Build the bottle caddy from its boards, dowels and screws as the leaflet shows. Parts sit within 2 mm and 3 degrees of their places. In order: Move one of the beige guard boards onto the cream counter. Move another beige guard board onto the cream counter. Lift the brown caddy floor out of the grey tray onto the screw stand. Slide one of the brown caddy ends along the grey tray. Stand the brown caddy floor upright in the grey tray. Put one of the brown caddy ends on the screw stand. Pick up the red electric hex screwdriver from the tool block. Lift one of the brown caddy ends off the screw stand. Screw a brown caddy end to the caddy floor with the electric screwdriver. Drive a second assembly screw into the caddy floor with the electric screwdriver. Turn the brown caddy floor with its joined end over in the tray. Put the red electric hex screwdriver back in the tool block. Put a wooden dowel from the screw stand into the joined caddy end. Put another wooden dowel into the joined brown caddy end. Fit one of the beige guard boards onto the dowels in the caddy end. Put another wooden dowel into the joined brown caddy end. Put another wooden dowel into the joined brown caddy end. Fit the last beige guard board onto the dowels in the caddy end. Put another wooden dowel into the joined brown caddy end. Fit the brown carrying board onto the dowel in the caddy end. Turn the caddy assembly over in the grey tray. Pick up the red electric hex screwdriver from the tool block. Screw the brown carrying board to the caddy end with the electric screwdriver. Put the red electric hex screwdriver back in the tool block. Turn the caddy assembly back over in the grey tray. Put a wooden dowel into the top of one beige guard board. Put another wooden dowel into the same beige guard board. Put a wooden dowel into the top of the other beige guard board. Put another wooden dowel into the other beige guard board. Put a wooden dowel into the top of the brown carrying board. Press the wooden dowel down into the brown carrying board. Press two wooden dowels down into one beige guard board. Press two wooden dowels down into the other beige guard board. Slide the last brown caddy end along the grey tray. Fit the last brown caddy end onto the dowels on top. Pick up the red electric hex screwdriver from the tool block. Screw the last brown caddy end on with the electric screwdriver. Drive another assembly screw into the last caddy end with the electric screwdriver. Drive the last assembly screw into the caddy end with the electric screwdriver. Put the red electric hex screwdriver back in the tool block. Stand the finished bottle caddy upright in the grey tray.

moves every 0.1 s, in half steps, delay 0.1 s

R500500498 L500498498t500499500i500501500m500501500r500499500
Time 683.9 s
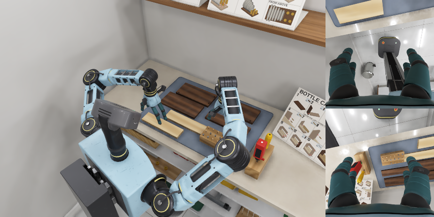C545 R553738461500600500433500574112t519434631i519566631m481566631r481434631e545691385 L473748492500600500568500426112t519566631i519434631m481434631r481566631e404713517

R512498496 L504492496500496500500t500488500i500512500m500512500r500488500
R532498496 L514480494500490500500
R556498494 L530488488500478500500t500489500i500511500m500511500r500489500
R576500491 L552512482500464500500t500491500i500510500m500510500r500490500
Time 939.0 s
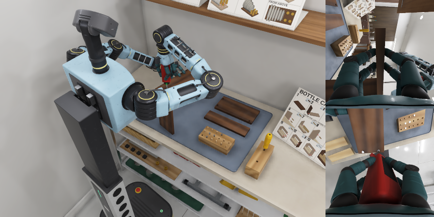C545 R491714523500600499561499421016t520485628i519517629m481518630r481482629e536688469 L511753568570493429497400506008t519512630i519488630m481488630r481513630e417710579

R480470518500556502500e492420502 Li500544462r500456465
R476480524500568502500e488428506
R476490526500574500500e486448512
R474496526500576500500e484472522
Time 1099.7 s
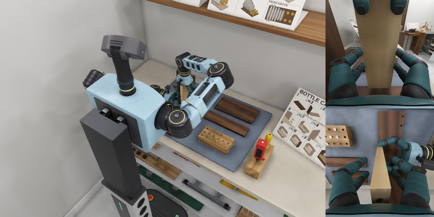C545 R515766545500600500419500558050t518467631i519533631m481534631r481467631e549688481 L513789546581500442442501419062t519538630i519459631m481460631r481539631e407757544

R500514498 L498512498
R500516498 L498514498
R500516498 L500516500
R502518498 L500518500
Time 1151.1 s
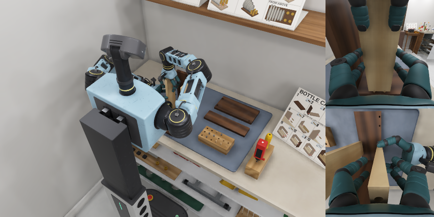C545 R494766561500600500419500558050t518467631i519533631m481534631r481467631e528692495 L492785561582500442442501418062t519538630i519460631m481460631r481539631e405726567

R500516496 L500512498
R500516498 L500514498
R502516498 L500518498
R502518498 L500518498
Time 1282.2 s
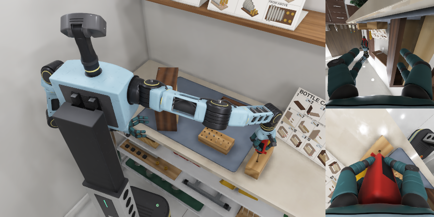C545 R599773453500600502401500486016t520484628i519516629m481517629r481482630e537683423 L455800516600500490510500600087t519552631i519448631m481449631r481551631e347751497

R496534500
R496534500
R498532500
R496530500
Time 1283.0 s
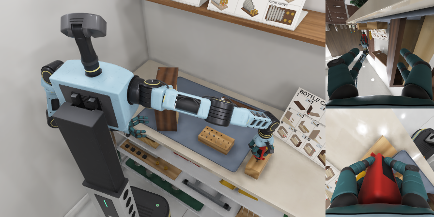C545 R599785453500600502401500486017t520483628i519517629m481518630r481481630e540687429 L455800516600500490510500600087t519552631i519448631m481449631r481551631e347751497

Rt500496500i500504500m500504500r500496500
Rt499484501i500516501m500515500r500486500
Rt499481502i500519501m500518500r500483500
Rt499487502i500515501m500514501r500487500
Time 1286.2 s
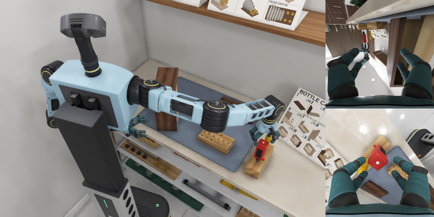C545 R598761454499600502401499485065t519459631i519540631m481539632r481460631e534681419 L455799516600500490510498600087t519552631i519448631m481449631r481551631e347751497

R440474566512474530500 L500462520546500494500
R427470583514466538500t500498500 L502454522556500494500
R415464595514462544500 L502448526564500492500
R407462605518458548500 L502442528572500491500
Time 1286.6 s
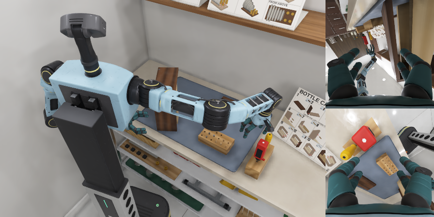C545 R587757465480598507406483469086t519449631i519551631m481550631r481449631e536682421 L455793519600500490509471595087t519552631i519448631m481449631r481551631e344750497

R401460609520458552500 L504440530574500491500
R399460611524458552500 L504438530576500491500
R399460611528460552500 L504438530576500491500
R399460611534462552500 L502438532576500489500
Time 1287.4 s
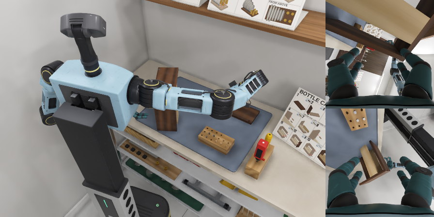C545 R553743503426566512451459423086t519449631i519551631m481551631r481449631e544688440 L457772530599500489504407535087t519552631i519448631m481449631r481551631e339748500

R397460613546476550500e511520574 L502438528576500489500
R397460611548480550500 L502438528576502489500
R399462609548484548500 L504438530576502489500
R403464603546488546500 L504438530576500489500
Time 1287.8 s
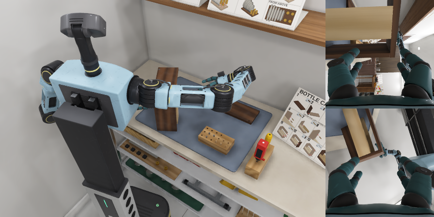C545 R535736522409539513474471408086t519449631i519551631m481551631r481449631e546691452 L458762535599500489499400490087t519552631i519448631m481449631r481551631e338747503

R411468595544492542500 L502438530576500489500
R421472583538494538500 L502436528576500489500
R433476568532494532500 L502436528576500491500
R446482554526496526500 L502438528576500489500
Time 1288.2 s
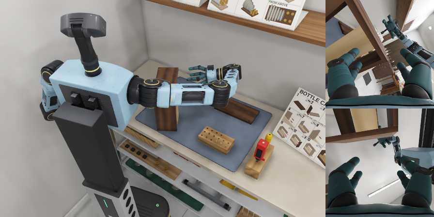C545 R521731538402513513485490402086t519449631i519551631m481551631r481449631e545697464 L459751540599500489494415447087t519552631i519448631m481449631r481551631e338747507

R458486540520498518500 L502438530576500489500
R472490526512500512500 L502438528576500489500
R484494512506500506500 L504438528576500491500
L502440526572500491500
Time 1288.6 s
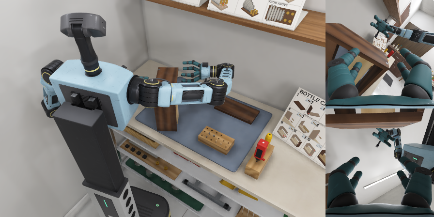C545 R514728545401501512488499401086t519449631i519551631m481551631r481449631e543701471 L460741546599500489491447416087t519552631i519448631m481449631r481551631e339747512

L502446524564502492500
L502454520556502492500
L500462516546500494500
L500470512538500494500
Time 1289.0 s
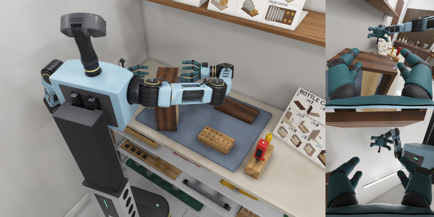C545 R514728545401500512488499401086t519449631i519551631m481551631r481449631e543701471 L461732550599500488488483402087t519552631i519448631m481449631r481551631e341746518

L498476510528500496500
L498484506518500498500
hold
L498496500
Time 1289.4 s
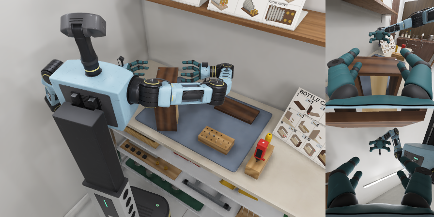C545 R514728545401500512488499401086t519449631i519551631m481551631r481449631e543701471 L461728552599500488488499401087t519552631i519448631m481449631r481551631e342746521

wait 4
L496498498
hold
hold
hold
R496500498 L498502498
R496508498e500506506 L498508498e506512494
R496520498e500518506 L498520498e506524494
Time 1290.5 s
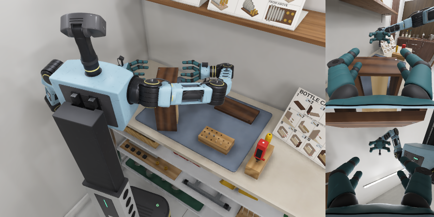C545 R514728545401500512488499401086t519449631i519551631m481551631r481449631e543701471 L461728552599500488488500401087t519552631i519448631m481449631r481551631e342746521

R498532498e500534504 L496534498e504538498
R498546498e500548504 L496546498e502548500
R498556498e498556506 L498556498e500554498
R496564498e496558508 L498564498e502554496
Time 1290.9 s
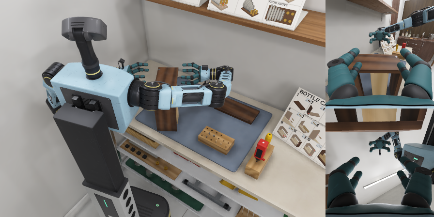C545 R514733545401500512488499401086t519449631i519551631m481551631r481449631e543706472 L461733552599500488488500401087t519552631i519448631m481449631r481551631e342751520

R496560498e498556506 L498560498e502552498
R496554498e498554506 L496556498e502552498
R498548498e500552504 L496548498e502552502
R498548498e500554504 L496548498e502552502
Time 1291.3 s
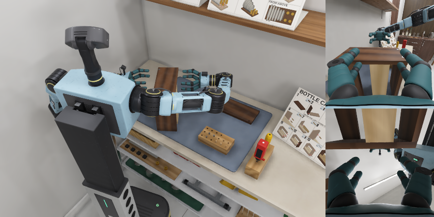C545 R514744545401500512488499401086t519449631i519551631m481551631r481449631e542715472 L461744552599500488488500401087t519552631i519448631m481449631r481551631e342760519

R498550498e498554504 L498550498e502552502
R496550498e498552504 L498550500e502552502
R496550500e498552504 L498552500e502552502
R496548500e500552502 L498550498e500552502
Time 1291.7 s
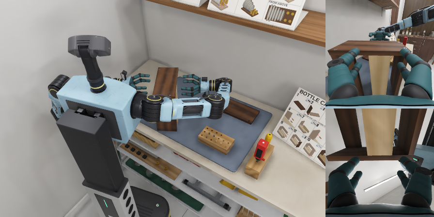C545 R514753545401500512488499401086t519449631i519551631m481551631r481449631e542724472 L461752552599500488488500401087t519552631i519448631m481449631r481551631e342769519

R498548498e500554502 L498550498e500552502
R498550498e500552502 L496550498e500552502
R498550498e500554502 L496550498e502552502
R496550498e500552504 L498550498e502552502
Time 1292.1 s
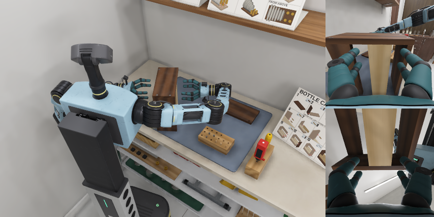C545 R514761545401500512488499401086t519449631i519551631m481551631r481449631e542733472 L461761552599500488488500401087t519552631i519448631m481449631r481551631e342778519

R496550498e500552504 L498550498e502552502
R496552498e498554504 L498552500e502552500
R498548498e498552504 L498550500e502552502
R498548498e500552502 L498550500e502552502
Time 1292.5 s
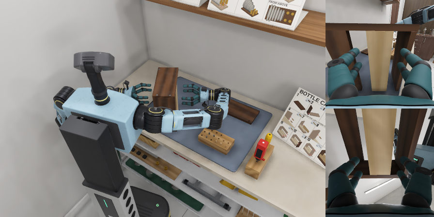C545 R514770545401500512488499401086t519449631i519551631m481551631r481449631e542742472 L461770551599500488488500401087t519552631i519448631m481449631r481551631e342787519

R498544498e500550502 L498544498e500552504
R498538498e502548500 L496538498e500550506
R496526500e500536500 L496526498e500538506
Le500520504
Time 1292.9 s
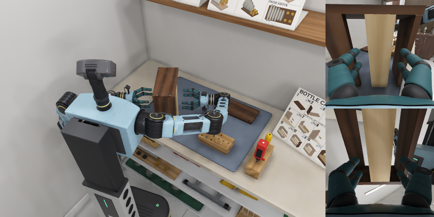C545 R514778545401500512488499401086t519449631i519551631m481551631r481449631e543750472 L461778552599500488488500401087t519552631i519448631m481449631r481551631e342796520

hold
R498500498 L498500498
hold
hold
hold
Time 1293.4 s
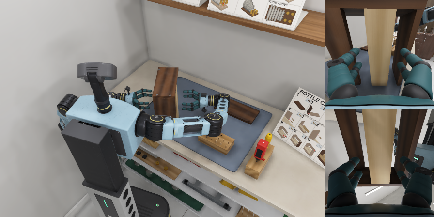C545 R514780545401500512488499401086t519449631i519551631m481551631r481449631e543753472 L461780552599500488488500401087t519552631i519448631m481449631r481551631e342798520

R496498496 L504500498502500498500
R496498496502500500500 L508500498
R492498496 L508500498
R490498498
hold
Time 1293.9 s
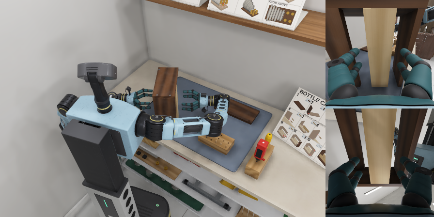C545 R514780545401500512488500401086t519449631i519551631m481551631r481449631e543753471 L462780551599500488488501401087t519552631i519448631m481449631r481551631e343799520

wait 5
R498500498
hold
hold
R480498500 L514498496
R466498502498498500500 L528498496
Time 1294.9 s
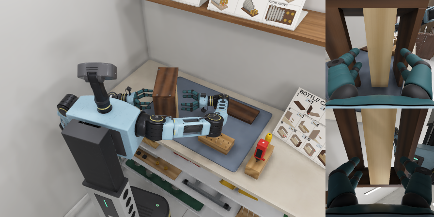C545 R513780545401500512488500401086t519449631i519551631m481551631r481449631e543753471 L463780551599500488488500401087t519552631i519448631m481449631r481551631e344799520

R454498502 L540498494498500500500
R454500504 L542498494
R458500504 L536500494
R466498502 L528498494
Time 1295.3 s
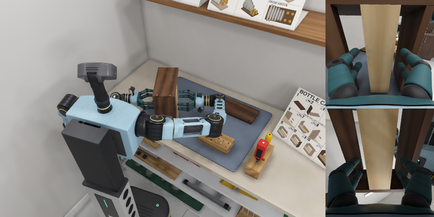C545 R507780546401500511489499401086t519449631i519551631m481551631r481449631e543753470 L469780551599500488488500401087t519552631i519448631m481449631r481551631e349800522

R478498500 L516498496
hold
hold
Rt500506500i500494500m500495500r500506500 Lt500493500i500506500m500506500r500495500
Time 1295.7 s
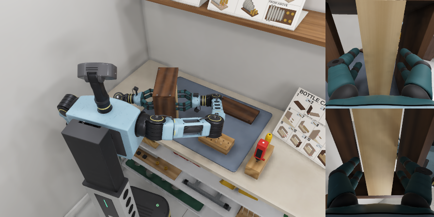C545 R503780546401500511489499401086t519449631i519551631m481551631r481449631e543753470 L473780550599500488488500401087t519552631i519448631m481449631r481551631e352800524

R496498498t500512500i500488500m500489500r500513500 Lt500487500i500512500m500512500r500489500
Rt500512500i500488500m500489500 Lt500487500i500512500m500512500r500489500
Rt500512500i500488500m500489500r500512500 Lt500488500i500512500m500512500r500489500
Rt500501500i500499500m500500499r500502500 Lt500499500i500501500m500501500r500499500
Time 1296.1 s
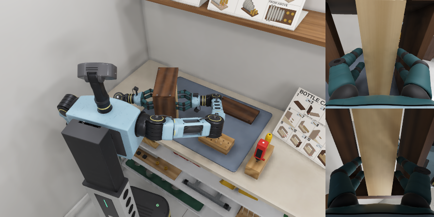C545 R502780546401500511489499401069t519457631i519542631m481543631r481457631e543753469 L473780550599500488488500401068t519542631i519457631m481457631r481543631e352800524

Rt500515498i500477497m500478497r500524497 Lt500484498i500522497m500523497r500478497
Rt500531493i500455486m500456486r500546486 Lt500469493i500545487m500545487r500456487
Rt500542486i500443473m500443474r500559473 Lt500458486i500558473m500558473r500442474
Rt500540487 Lr500444474
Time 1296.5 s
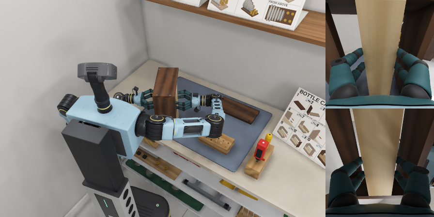C545 R502780546401500511489499401064t519459631i519539631m481540631r481460631e543753469 L473780550599500488488500401064t519540631i519460631m481460631r481540631e352800524

Rr500557473
Ri500443473
Lr500445475
R498498498500500500500
